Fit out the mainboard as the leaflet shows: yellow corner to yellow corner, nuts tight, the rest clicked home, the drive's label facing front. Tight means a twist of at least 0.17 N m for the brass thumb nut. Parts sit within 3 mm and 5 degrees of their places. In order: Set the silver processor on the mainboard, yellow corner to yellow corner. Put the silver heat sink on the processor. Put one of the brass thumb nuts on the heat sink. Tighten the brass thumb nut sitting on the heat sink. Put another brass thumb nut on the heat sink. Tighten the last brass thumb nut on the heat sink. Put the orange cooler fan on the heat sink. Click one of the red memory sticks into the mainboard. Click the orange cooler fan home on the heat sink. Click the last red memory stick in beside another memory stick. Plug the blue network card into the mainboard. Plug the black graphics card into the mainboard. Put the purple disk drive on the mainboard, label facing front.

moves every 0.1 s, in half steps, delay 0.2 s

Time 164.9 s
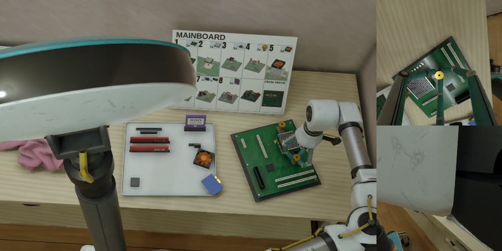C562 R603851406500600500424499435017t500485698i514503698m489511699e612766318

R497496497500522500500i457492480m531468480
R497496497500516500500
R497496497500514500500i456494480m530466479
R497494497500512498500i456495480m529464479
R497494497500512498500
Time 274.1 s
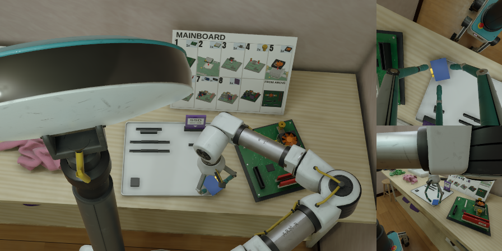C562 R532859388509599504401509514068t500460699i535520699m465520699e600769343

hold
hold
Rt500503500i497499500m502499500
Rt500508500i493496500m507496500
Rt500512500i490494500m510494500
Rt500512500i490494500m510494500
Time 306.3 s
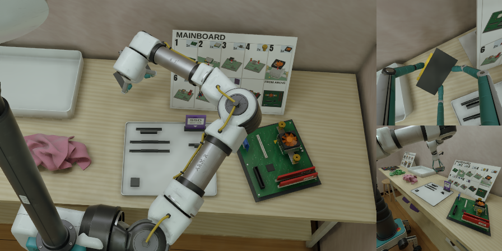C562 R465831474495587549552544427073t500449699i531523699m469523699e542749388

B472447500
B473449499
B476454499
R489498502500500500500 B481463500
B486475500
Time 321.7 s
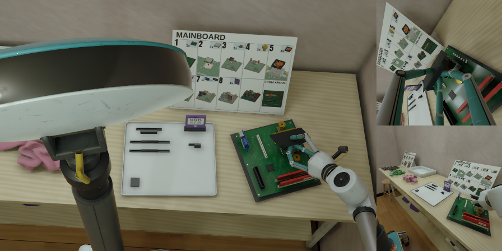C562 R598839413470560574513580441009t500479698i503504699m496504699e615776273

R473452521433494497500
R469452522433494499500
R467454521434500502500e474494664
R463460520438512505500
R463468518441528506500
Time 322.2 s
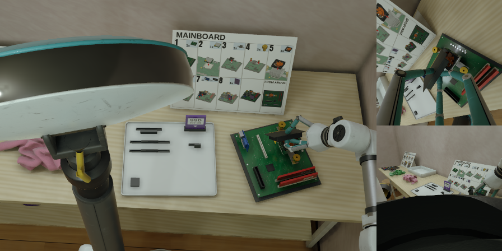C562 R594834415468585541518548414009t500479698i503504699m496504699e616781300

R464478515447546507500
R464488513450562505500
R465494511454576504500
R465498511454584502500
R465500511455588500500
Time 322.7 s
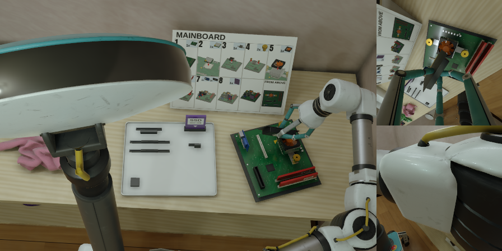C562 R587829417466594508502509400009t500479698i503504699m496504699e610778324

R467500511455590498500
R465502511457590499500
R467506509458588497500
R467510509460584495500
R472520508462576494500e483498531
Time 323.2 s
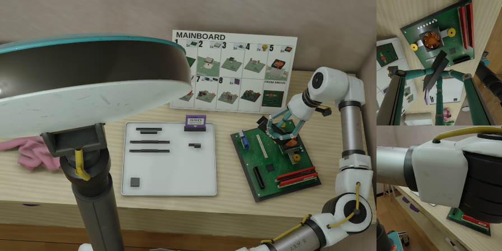C562 R580829419467594497442477422009t500479698i503504699m496504699e606777333

R476534507468564495500
R483548504477548495500
R487556501486530497500
R492554500492518498500
R494544499
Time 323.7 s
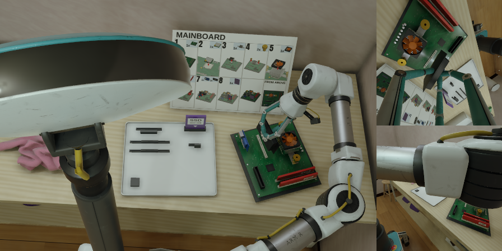C562 R575835420466594490412465467009t500479698i503504699m496504699e603778338

R497530497
hold
hold
hold
hold
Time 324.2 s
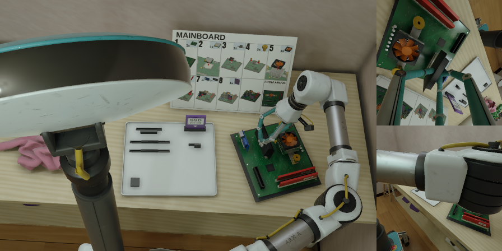C562 R574843420466594490410465475009t500479698i503504699m496504699e603781338

R493498496504498493500
R489500494507498485500
R483500492511498478500
R483498492513498478500
R487498493510498484500
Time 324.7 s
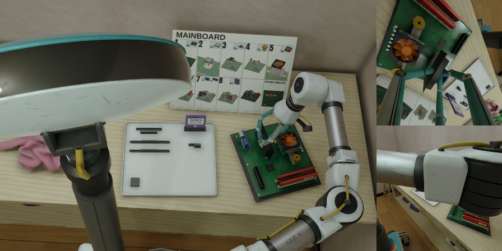C562 R574844420471595492409469474009t500479698i503504699m496504699e603781337

R493498496
hold
hold
hold
hold
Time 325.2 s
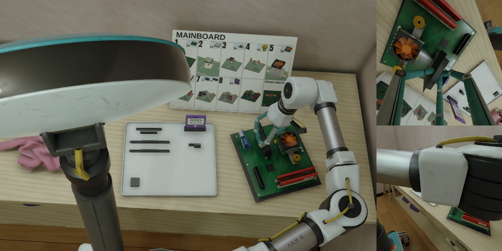C562 R573845420479598496407479471009t500479698i503504699m496504699e605780335

hold
R496496499500500498500
hold
R496498499
hold
R498502500
R498502500
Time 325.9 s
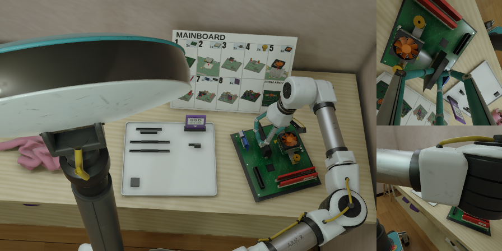C562 R573845420480598496406479471009t500479698i503504699m496504699e605779335

R498504500
R497504497
R497504497
R497502497
R498502498
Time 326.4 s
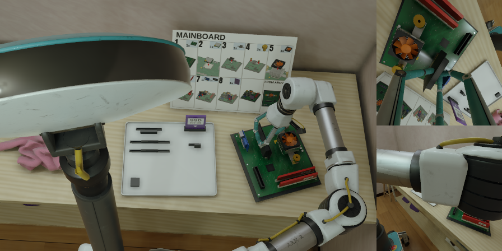C562 R573846420480598496406479471009t500479698i503504699m496504699e605780335

R498502498
R498504498
hold
R497504497
R497506497
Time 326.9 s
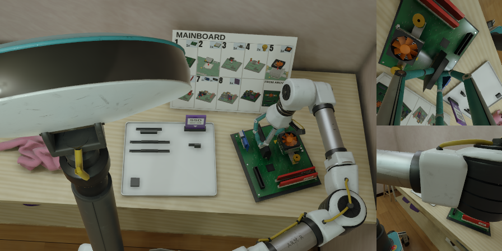C562 R573848420480598496406479471009t500479698i503504699m496504699e605780335

R497506497
R497508497i469480481
R497508495
R497510495
R498496498500500500500
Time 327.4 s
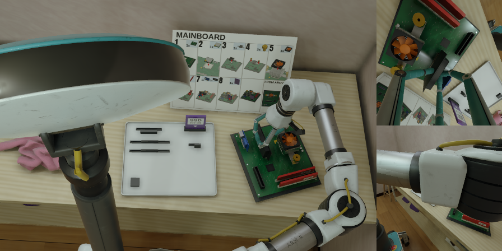C562 R573848420480598497406480471008t500479698i503504699m496504699e605781335

hold
hold
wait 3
R497498495498500500500t500522493i475484486m526484486
Rt500508498i490494496m510494496
Rt500499500i501500500m499500500
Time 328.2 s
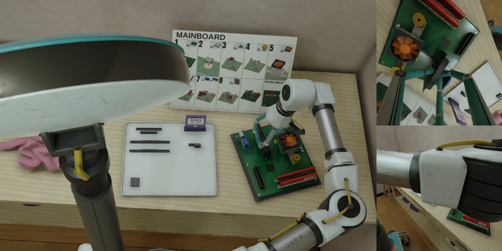C562 R573848420480598497406480471008t500479698i503504699m496504699e605781335

Rt500499500i501501500m499501500
R499500496t500499500i502501500m499501500
Rt500499500i502501500m499501500
Rt500495500i505502500m496502500
Rt500492500i513505499m488506499
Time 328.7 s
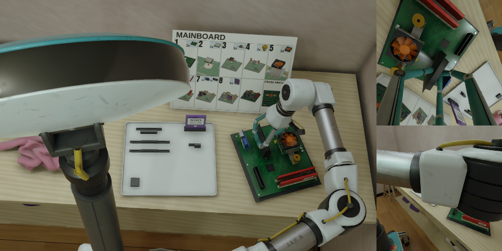C562 R573848420480598496406480471014t500476699i505506699m493505700e605781335

Rt500495501i514506500m488506500
Rt500499501i509504500m491504500
Rt500503500
Rt500504500m499500500
Rt500504500
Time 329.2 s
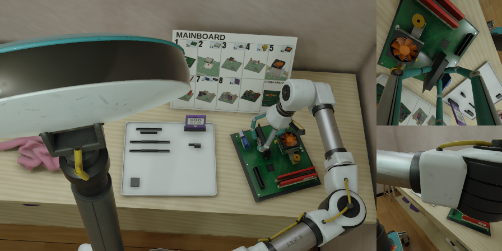C562 R573848420480598496406479471037t500470700i519512699m481512699e605781335

Rt500504500
Rt500504500
hold
R497496497
R497490497
R497482497
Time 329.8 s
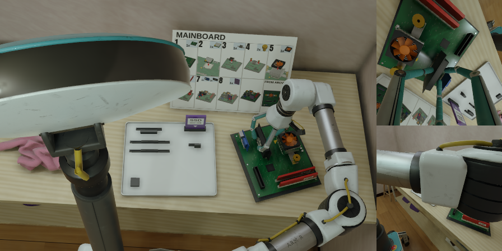C562 R573848420480598496406479471033t500476700i519512699m480512699e605781335

R494472499502500498500t500502500
R492462500507498497500
R484454500514494491500
R473452500523488487500i500499500m501499500
R460454504535480479500t500506498i496497499m505497498
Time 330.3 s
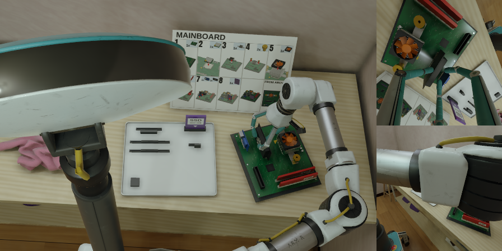C562 R573844420481598498406481471034t500475700i519512699m480512699e605780335

R448462505545474471500t500509497i491494497m510494497
R435468508551468466500t500501500i500500501m500500501
R424470512553462463500m496502502
R410474519549452462500t500496502
R396476526544442460500
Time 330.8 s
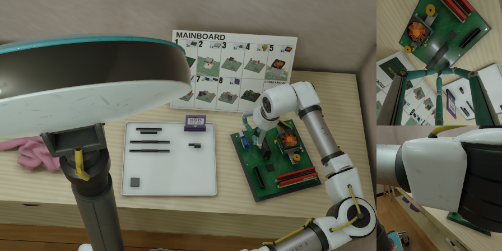C562 R566837423494598519410503456019t500483698i513507698m487507698e608776329

R384480534531432462500t500499500e477486546
R375482538518426463500
R372484543503424466500
R374488544492424470500
R381496545481428473500
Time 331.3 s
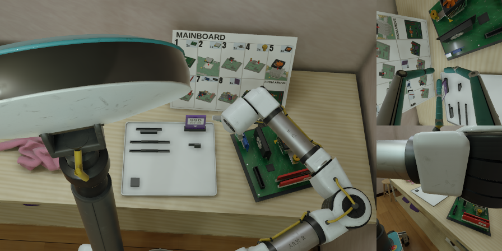C562 R545832431505589546444540428030t500479699i518510700m481510700e605773334

R392504542472434477500
R410512535471444483500
R430518528474456488500
R453520518481470494500
R471518510488482497500
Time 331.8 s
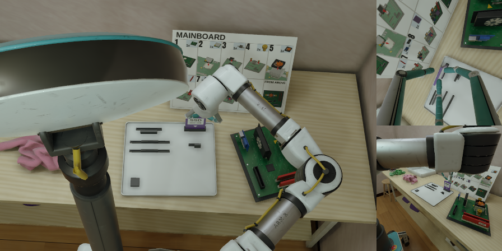C562 R523833439501594534489534406030t500479699i518510700m481510700e590771355

R485512503
hold
hold
hold
hold
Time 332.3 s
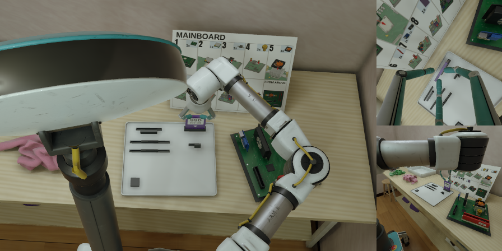C562 R518837440500596527500527404030t500479699i518510700m481510700e584772361

hold
R498498502492500498500
R500500502484500498500
R499504506472500498500
R499510506466500499500
R499516506466498499500
R497522503473498500500e461506528
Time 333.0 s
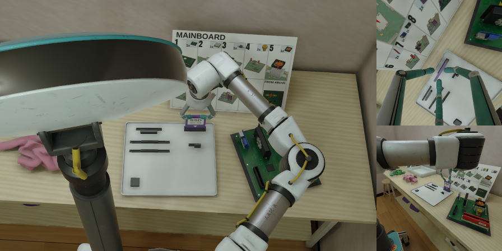C562 R519837440500598518500518402030t500479699i518510700m481510700e581772363

R498524502484500500500
R498526500490500500500
R498522498496500499500
R498518498
R498510498
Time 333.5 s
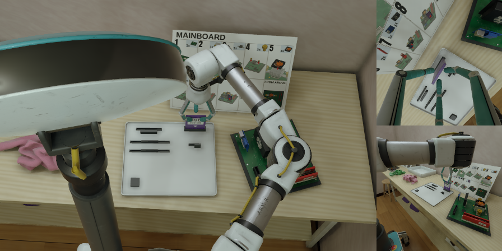C562 R518842440500600502501502400030t500479699i518510700m481510700e574773369

hold
hold
Rt500503500i497498500m503499500
Rt500505500i495497500m505497500
Ri495497500
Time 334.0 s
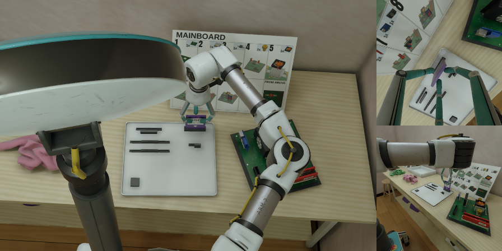C562 R519844440501600502501502400030t500479699i518510700m481510700e573774369

Rt500505500i495497500m505497500
Rt500505500i495497500m505497500
Rt500505500i495497500m505497500
Rt500505500i495497500m505497500
Rt500499500i494497500m505497500
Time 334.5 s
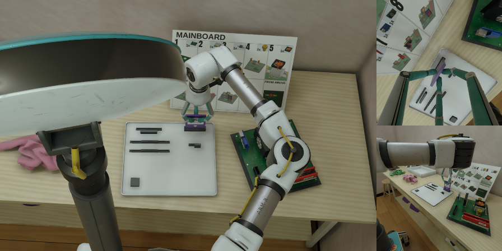C562 R519844440501600502501502400014t500486699i511506700m488507700e574774369

Rt500499499i494496499m501500499
Rt500503499i497498499m502498499
Rt500512496i489493494m511493494
Rt500520493i480488489m521487490
Rt500524491i474483485m527484486
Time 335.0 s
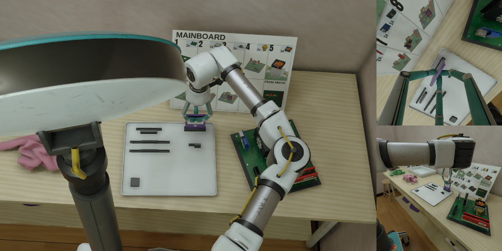C562 R519844440501600502501502400006t500487699i505504700m493504699e574774369

Rm525485487
hold
Rt500521492m525484487
hold
hold
Rt500522491i475484486
hold
R496496499
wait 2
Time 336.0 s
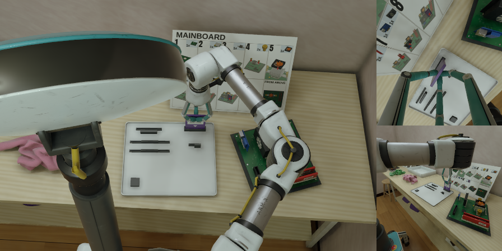C562 R519844440501600502501502400002t500490699i503504699m496504698e574774369

R498490500
R498482498
R498470498502502500500
R501458494504502499500
R507450487513506499500
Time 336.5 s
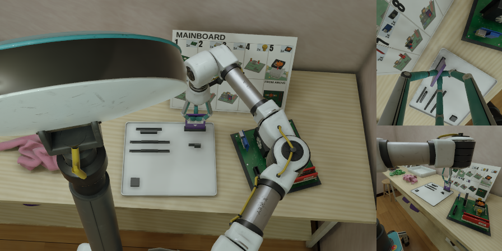C562 R518843440501600502501502400002t500490699i503504699m496504698e573774369

R513444478523512499500
R524444464535520500500
R537448453547526502500
R546452441554534504500
R554458430558538507500
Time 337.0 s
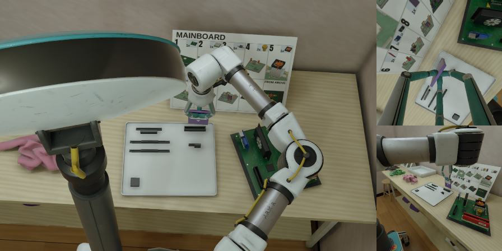C562 R521834438502599515493515401002t500490699i503504699m496504698e580769364

R562462422555544510500
R570466415548550515500
R580472409537556518500
R589478405524562522500
R593482404509564523500
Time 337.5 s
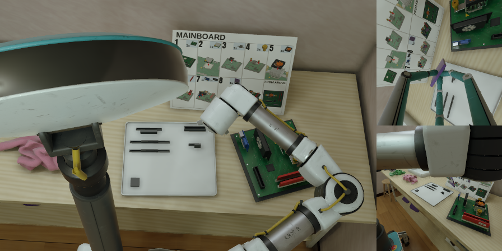C562 R534825426506587550465548420001t500490698i503504699m496504698e600768342

R594484406496566526500e547504390
R591490412484564527500e536498403
R589494421471560528500e528504420
R581504432461554530500e516508446
R572512442450550530500e511508468
